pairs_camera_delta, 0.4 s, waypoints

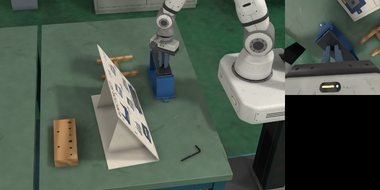R 89 -131 1997, 0 76 65, -88 -31 36, 12. Base. Camera 2195, 1 -75 -66

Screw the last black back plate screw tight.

position x=+0 y=+0 z=+0 rotation rx=+0.0 ry=+38.5 rz=+33.6 grip=-12
